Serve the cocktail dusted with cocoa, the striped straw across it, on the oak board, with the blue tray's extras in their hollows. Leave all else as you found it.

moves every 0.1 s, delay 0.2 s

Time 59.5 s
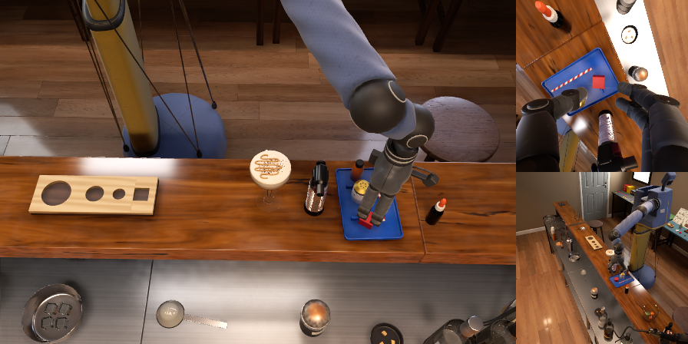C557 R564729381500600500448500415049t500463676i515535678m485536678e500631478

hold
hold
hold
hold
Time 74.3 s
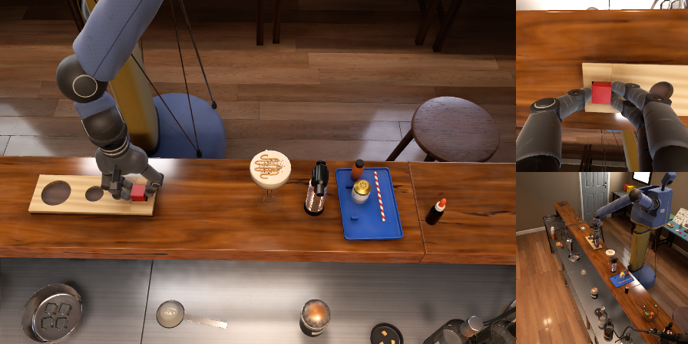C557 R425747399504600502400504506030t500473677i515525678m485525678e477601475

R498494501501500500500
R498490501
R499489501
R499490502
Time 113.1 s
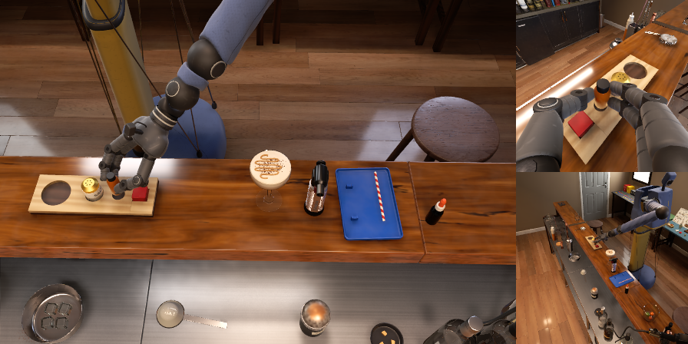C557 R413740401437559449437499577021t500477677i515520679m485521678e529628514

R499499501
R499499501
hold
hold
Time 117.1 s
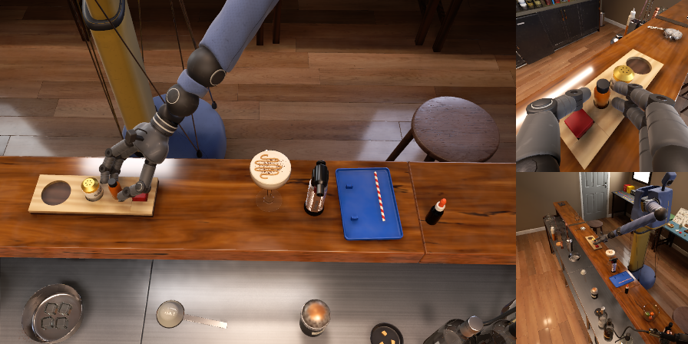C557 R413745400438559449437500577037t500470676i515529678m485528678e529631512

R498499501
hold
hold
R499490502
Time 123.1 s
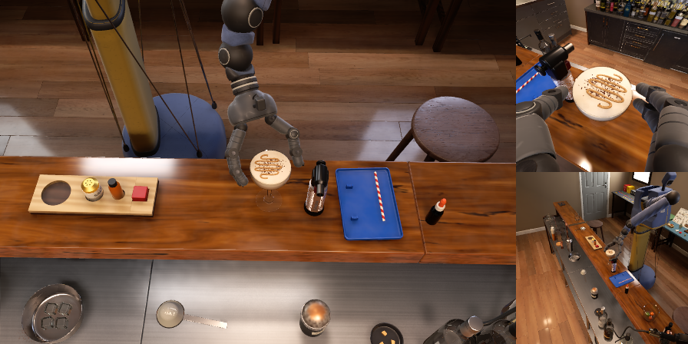C557 R504725400529559425407500464116t500430677i515568678m485569678e527599536

hold
hold
Rt500512500i500493500m500492500
Rt500516500i500489500m500489500
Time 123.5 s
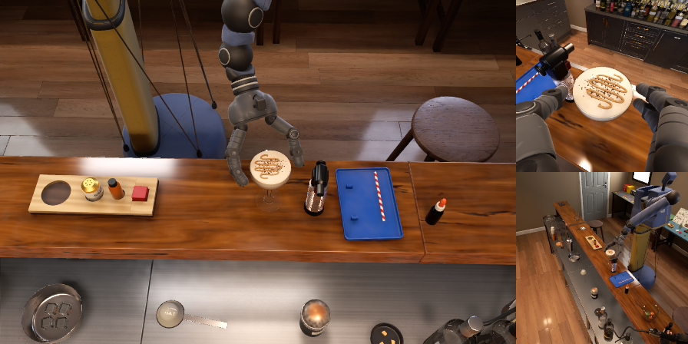C557 R504725400529559425407500464116t500430677i515568678m485569678e527599536

Rt500513500i500489500m500489500
Rt500505500i500489500m500488500
Rt500501500i500489500m500488500
Rt500491500i500500499m500501500
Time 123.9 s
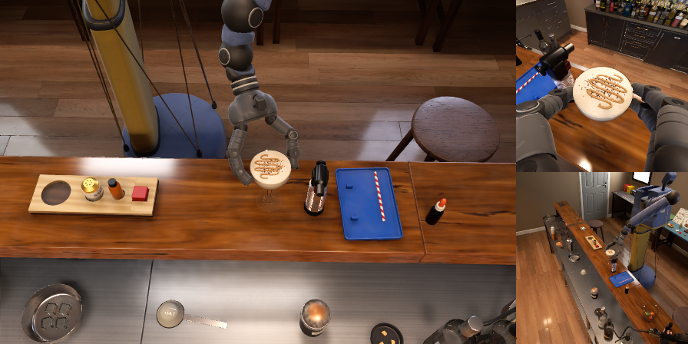C557 R504725400529559425407500464091t500444677i515557678m485558678e527599536

Rt500496500i500499500m500501500
Rt500503500i500495500m500499500
Rt500510500i500492500m500493500
Ri500492500
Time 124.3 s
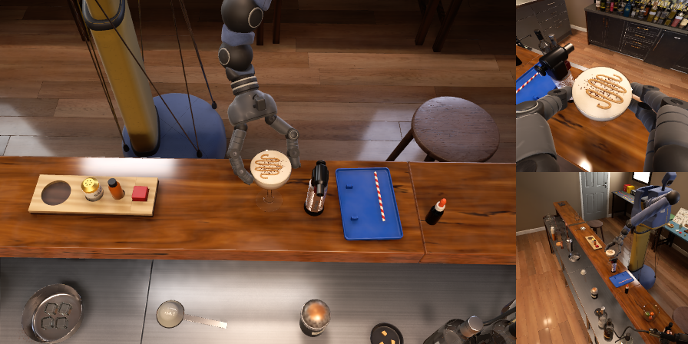C557 R504725400529559425407500464093t500439677i515555678m485554678e527599536

Rt500512499i500487499m500490499
Rt500512499i500486499m500491499
Ri500486499m500491499
Rt500512499i500485499m500491499
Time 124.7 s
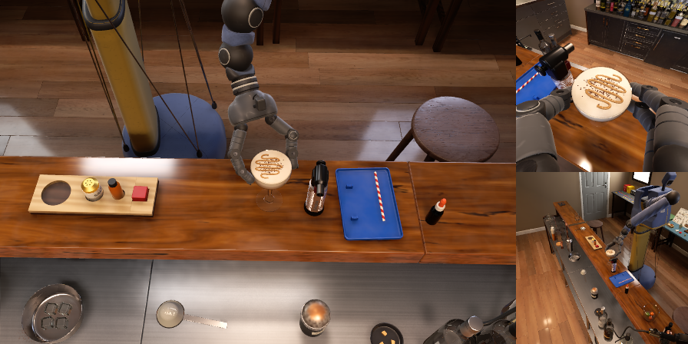C557 R504725400529559425407500464083t500444677i515553678m485548678e527599536

hold
hold
hold
hold
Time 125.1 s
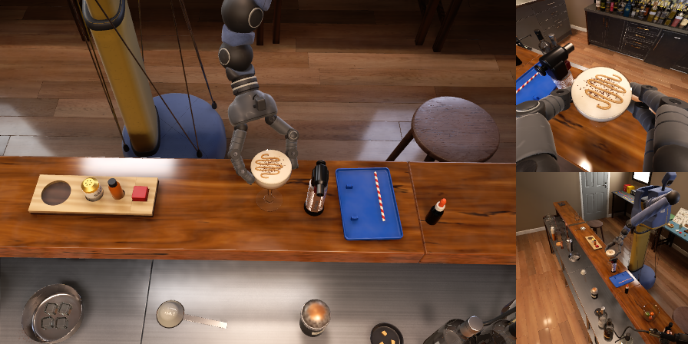C557 R504725400529559425407500464083t500444676i515552678m485547678e527599536

hold
hold
hold
hold
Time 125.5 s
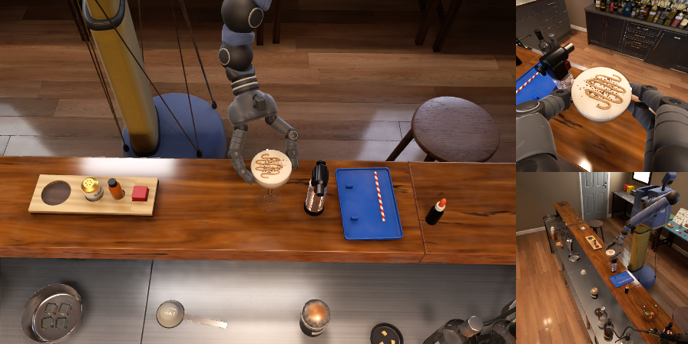C557 R504725400529559425407500464083t500444676i515552678m485547678e527599536

hold
hold
R498492501
R498486501
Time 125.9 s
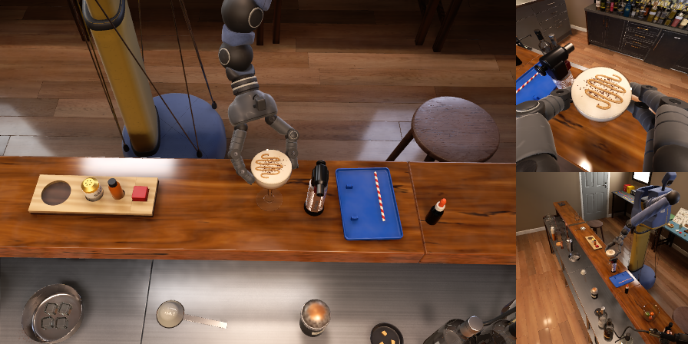C557 R504725400529559425407500464083t500444676i515552678m485547678e527599536

R496479501
R492474502500501500500e493487502
R484473502500502500500
R477474501500503500500
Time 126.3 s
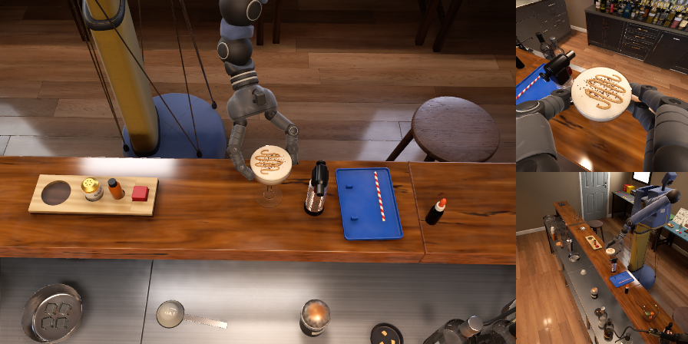C557 R503719400529559425407500464083t500444676i515552678m485547678e526596538

R468476500500505500500
R461477499500506500500e489489493
R455479499500506500500e486487488
R450480499500507500500e486489486
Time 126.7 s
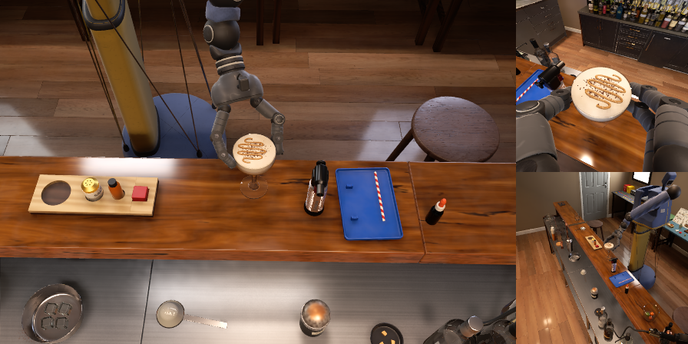C557 R492709400524559423405500469083t500444676i515552678m485547678e523589540

R447481500500507500500e488492485
R447483500500507500500e487493483
R446484499499507500500e486494481
R446485498499507500500e485494479
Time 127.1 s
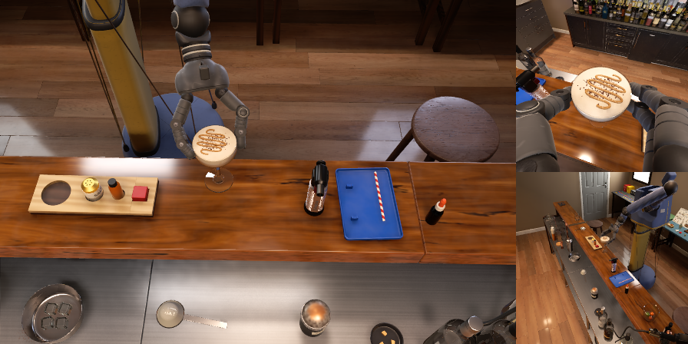C557 R471702400517560422402500479083t500444676i515552678m485547678e516582535

R446486498500507500500e484495478
R446488498500507500500e483496477
R446489498500507500500e482497475
R445490499500506500500e481497474
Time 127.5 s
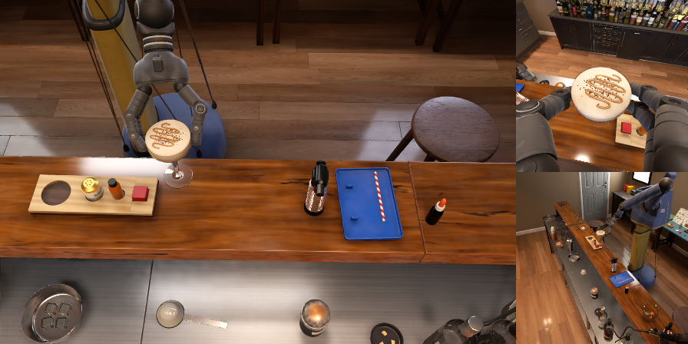C557 R448697399509560420401500488083t500444676i515552678m485547678e508577528

R445491499499506500500e480499473
R445493499499507500500e481501472
R445495499500507500500e481502472
R445497500500507501500e480504471
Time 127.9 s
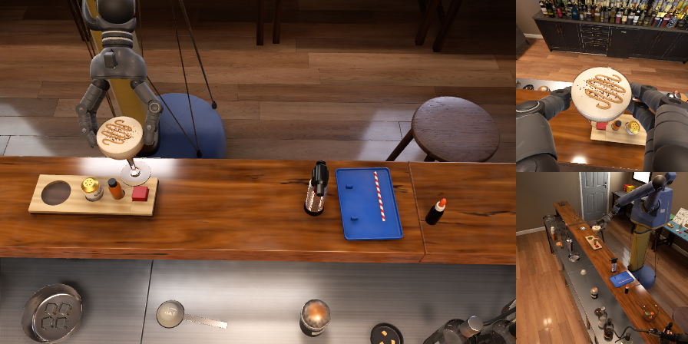C557 R425694398502559420400501498083t500444676i515552678m485547678e497573518

R445500501500508501500e481508471
R446503501499508500500
R447507502499508500500
R448511503500508500500e484517467
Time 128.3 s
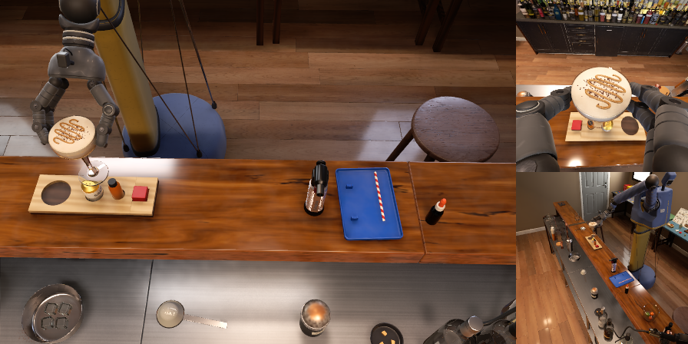C557 R401694398493560420400500508083t500444676i515552678m485547678e488573506

R453514504500508500500e485518469
R460517504500508500500e488520472
R470519504499506501500e492521475
R478520503499504501500e493520477
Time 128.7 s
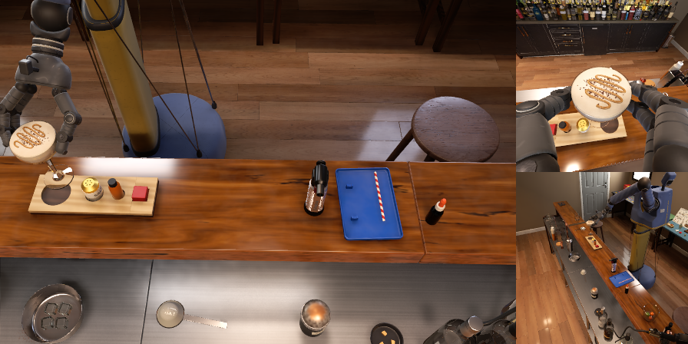C557 R380700399485560421402501520083t500444676i515552678m485547678e479578493

R487520503500503500500e495519481
R493520502e497517484
R497516502e498514488
R498511502e499511491
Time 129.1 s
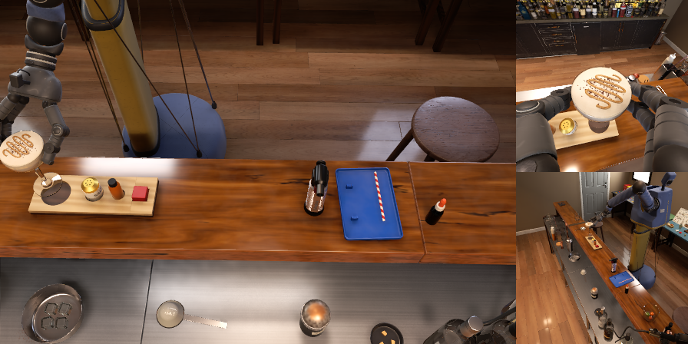C557 R372710400480560422403500525083t500444676i515552678m485547678e475585484

Re500507495
R498500502
hold
hold
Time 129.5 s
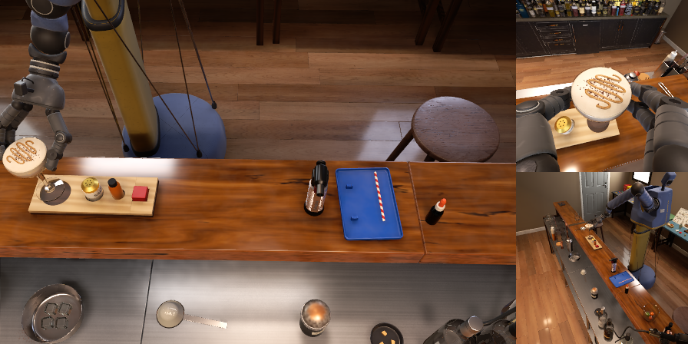C557 R372715400480560422403500525083t500444676i515552678m485547678e474588481

hold
hold
hold
hold
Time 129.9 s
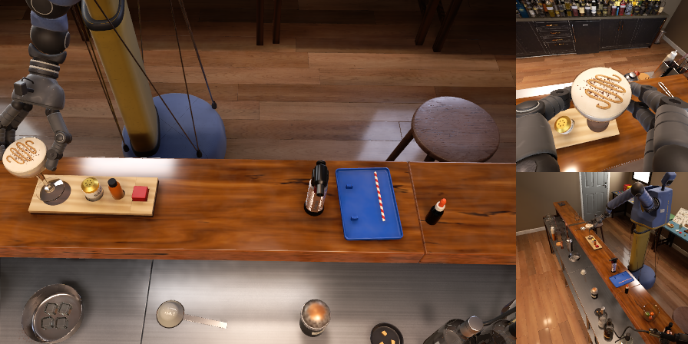C557 R372715400480560422403500525083t500444676i515552678m485547678e474588481

R499498502
R500500503499500500500
R500502504
R500503504499500500500
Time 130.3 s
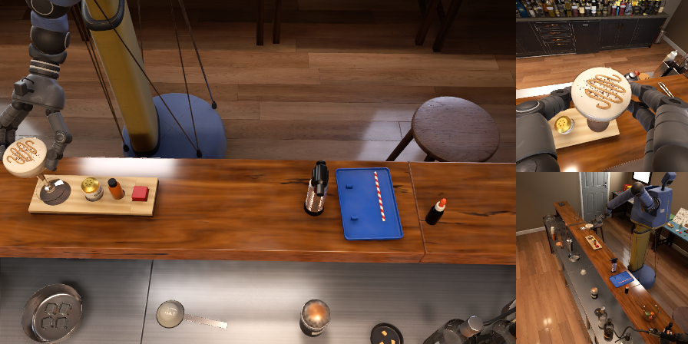C557 R372715400480560422403500525083t500444676i515552678m485547678e474588481

R500503504
R499503504499500500500
R499503504
R499503504499500500500
